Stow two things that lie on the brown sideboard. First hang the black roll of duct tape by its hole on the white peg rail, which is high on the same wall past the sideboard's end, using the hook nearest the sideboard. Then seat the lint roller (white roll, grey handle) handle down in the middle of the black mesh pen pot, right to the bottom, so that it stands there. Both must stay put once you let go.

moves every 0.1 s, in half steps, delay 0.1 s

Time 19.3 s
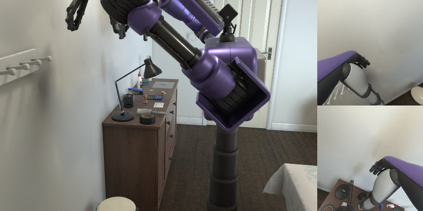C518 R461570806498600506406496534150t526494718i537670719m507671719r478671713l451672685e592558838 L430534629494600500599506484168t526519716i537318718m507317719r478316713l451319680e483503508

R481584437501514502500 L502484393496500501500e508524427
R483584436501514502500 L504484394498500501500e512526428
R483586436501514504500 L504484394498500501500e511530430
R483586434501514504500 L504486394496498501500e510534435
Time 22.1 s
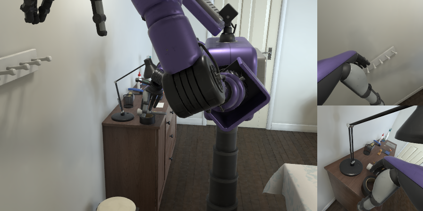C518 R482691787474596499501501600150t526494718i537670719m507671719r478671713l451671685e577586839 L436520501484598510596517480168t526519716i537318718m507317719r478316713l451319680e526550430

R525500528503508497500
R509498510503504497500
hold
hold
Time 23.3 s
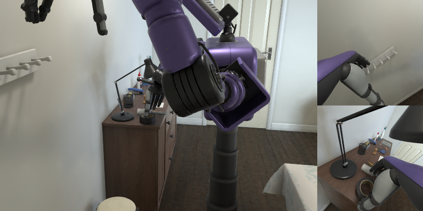C518 R485691791475597501505500600150t526494718i537670719m507671719r478671713l451671685e580586839 L436519500484598509596517480168t526519716i537318718m507317719r478316713l451319680e526550430

Rt500502500i500498500m500498500r500498500l500502499
R504510499t500510500i500490500m500490500r500490500l501495502
R506524498t500504501i500498500m500499500r500494500
R505540496t500501500i500499500m500499500r500499500l500498501
R501550498t500503500i500496500m500495500r500496500l500501500
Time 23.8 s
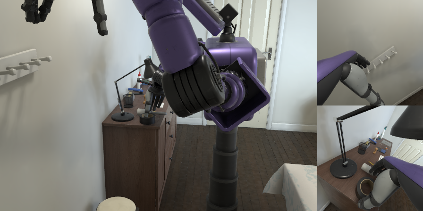C518 R486695791475597501505500600140t526499718i537665720m507666719r478664713l452667687e579588839 L436519500484598510596517480168t526519716i537318718m507317719r478316713l451319680e526550430

R499546498t500502499i500495500m500495500l500495502e456508492
R498534499t500503500i500496500m500495500l500498501e458504492
R498516501t500503500i500498500m500499500l500497501e469506493
Rt500513501i500493501m500496500
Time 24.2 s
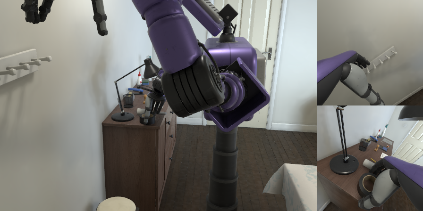C518 R485704790475597501505500600132t526502718i537660719m507661719r478660713l452664688e575590838 L436519500485598509596517480168t526519716i537318718m507317719r478316713l451319680e526550430

Rt501521501i500489501m500494500
Rt500498500i500502500m500499500
Rm500502500l500499501
Rt499487499i500507499
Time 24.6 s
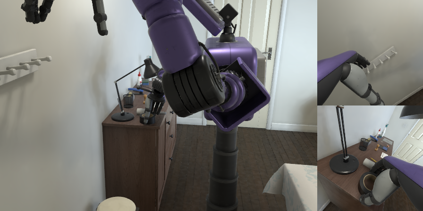C518 R485704791475597501505500600118t527512719i537655720m507657719r478660713l452663688e575590838 L436519500484598509596517480168t526519716i537318718m507317719r478316713l451319680e526550430

Rt500504499i500495499m500493500r500494500l500486503
Rt500510500i500489500m500488500r500488500l500488502
Rt500511500i500488500m500488500r500488500l500489500
Rt500511500i500487500m500503500r500488500l500492500
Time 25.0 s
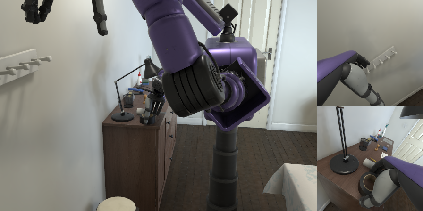C518 R485704791475597501505500600111t526513718i537650719m507650719r478651713l452649691e575589838 L436519500485598510596517480168t526519716i537318718m507317719r478316713l451319680e526550430

Rt500499500i500496500m500499500r500495500l500499500
Rt500509500i500497500m500495499
Rt501520499i500491500m500491499
Rt501528498i500488499m500492499
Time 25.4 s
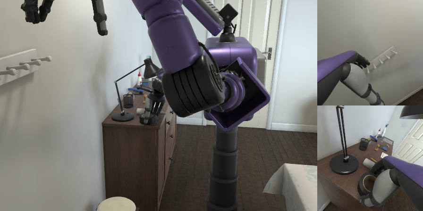C518 R485704791475597501505500600108t526514718i537646719m507650719r478644713l452647691e575589838 L436519500485598510596517480168t526519716i537318718m507317719r478316713l451319680e526550430

Ri500487499
Rt502528498i499484499m500488499r500497500l500497500
hold
hold
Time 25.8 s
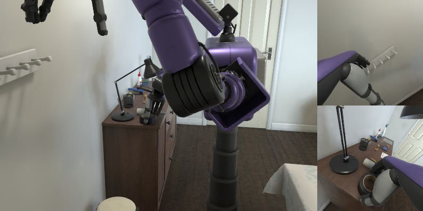C518 R485704791475597501505500600106t526516718i537646719m507650719r478641713l452644691e575590838 L436519500485598510596517480168t526519716i537318718m507317719r478316713l451319680e526550430

hold
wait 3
R504494499
R504482499
R502466499
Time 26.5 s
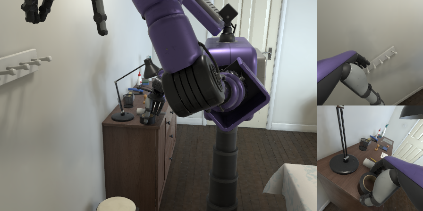C518 R485703791475597501505500600106t527516718i536646719m506650719r478641713l452644691e575589838 L436519500485598509597517480168t526519716i537318718m507317719r478316713l451319680e526550430

R502454499 L504498499
R502450499
R502456499
R502470499
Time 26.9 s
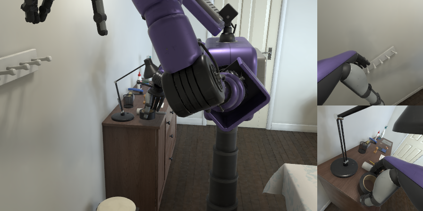C518 R485693790475597501505500600106t527516718i536646719m506650719r478641713l452644691e579587839 L436519500485598510596517480168t526519716i537318718m507317719r478316713l451319680e526550430

R502486499
hold
hold
hold
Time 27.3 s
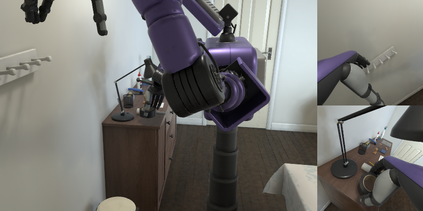C518 R485692790475597501505500600106t527516718i536646719m506650719r478641713l452644691e579587839 L436519500485598510597517480168t526519716i537318718m507317719r478316713l451319680e526550430

R489492484498494501500
R471486467498488499500e447490491
R455480447497484497500e423484485
R446474430495478497500t500528498m501489499e420486482
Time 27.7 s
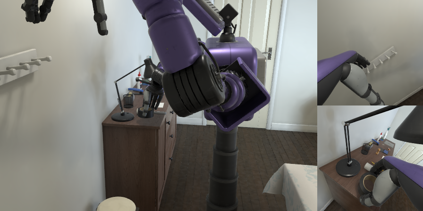C518 R479690784476597497497502600106t527516718i536646719m506650719r478641713l452644691e573585838 L436519501484598509596517480168t526519716i537318718m507317719r478316713l451319680e526550430

R440468424494474500500e423486481 Le490492507
R442466423494470502500e431484479
R440462424495468504500e437484479
R442460423495468504500e444484481
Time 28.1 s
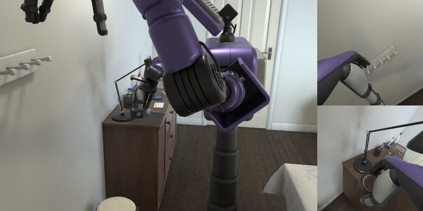C518 R466683766479597490476505597106t526516718i537646719m507650720r478641713l452644691e559581834 L436519500485598509596517480168t526519716i537318718m507317719r478316713l451319680e527549430

R442456423495468506500e448484480
R442452423496466507500e453484481
R446448424498464509500e457486481
R449448425499464511500e464484484
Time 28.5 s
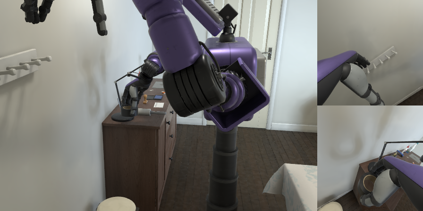C518 R453674749480597484452505588106t525516718i537646719m507650720r478641713l452644691e550577830 L436519500485598509597517480168t526519716i537318718m507317719r478316713l451319680e527549430

R447444426500464515500e466482483
R451444425500466515500e466488483
R453440424501466516500t502527498e468486482
R457442425503466516500e468486482
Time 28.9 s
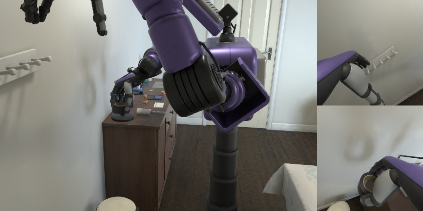C518 R442662732477595480430498571106t526516718i537646719m507650720r478641713l452644691e543571826 L436519500484598510596517480168t526519716i537318718m507317719r478316713l451319680e527549430

R459444425505468517500e463492480
R458440423506468519500e462488478
R466442420506468519500e464486477
R470444419506470521500e465490479
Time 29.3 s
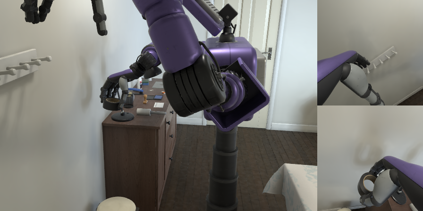C518 R432650715472594480415486551106t526516718i537646719m507650720r478641713l452644691e535566821 L436520500485598509597517480168t526519716i537318718m507317719r478316713l451319680e527549430

R472444421507470523500e464496475
R474446420507472523500e464496477
R478446419507472525500e463498473
R480448418510472526500e459500468
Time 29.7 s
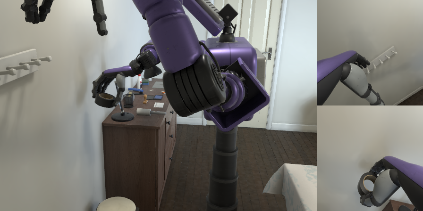C518 R426639697462590480410469530106t526516718i537646719m507650720r478641713l452644691e527562815 L436519500485598509597517480168t526519716i537318718m507317719r478316713l451319680e527549430

R482448418510474526500t503528498e457504467
R486448417508476527500e456508465
R490450417509478529500e456510463
R492452417509478529500e458508462
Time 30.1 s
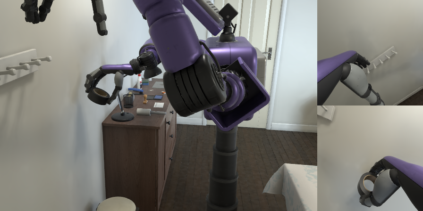C518 R421628679449584480414450510106t527516718i537646719m507650720r478641713l452644691e518560807 L436519500485598509597517480168t526519716i537318718m507317719r478316713l451319680e527549429

R491450413509478529500e457508461
R495448412509480531500e453512455
R499448411507482531500e452512452
R502446410507484531500e451512448
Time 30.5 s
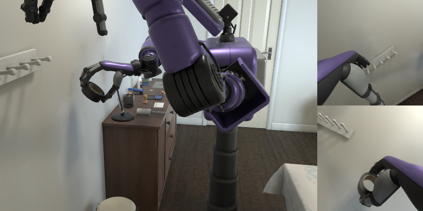C518 R419616660434572478427432493106t527516718i537646719m507649720r478641713l452644691e508559796 L436519500485598509597517480168t526519716i537318718m507317719r478316713l451319680e527549430

R502448410507486531500e450514444
R504448407507488529500e450508436
R504448407506490527500e452508435
R506446407506492527500e453502426
